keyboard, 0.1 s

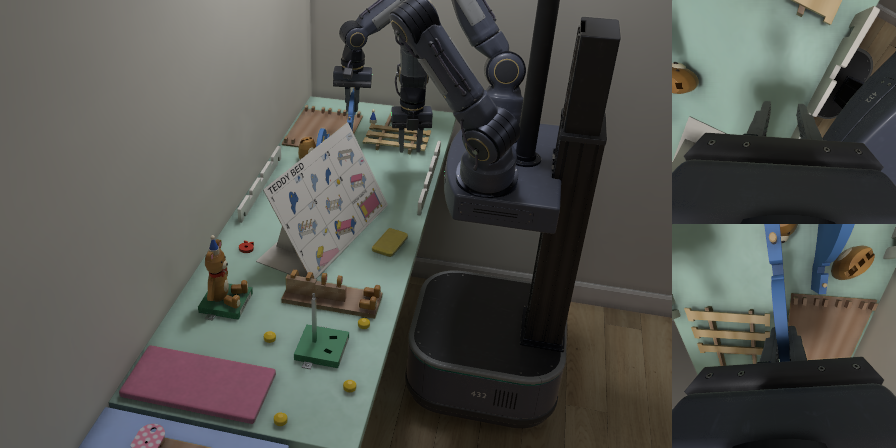R 50 1050 2141, 0 100 -1, -100 0 9, 12. L 213 1099 1983, 1 100 0, 100 -1 1, 37. Base. Camera 1191, 0 57 82, 100 0 0

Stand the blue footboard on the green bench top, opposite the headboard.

R> d3 f1 s4 x12 L> x1
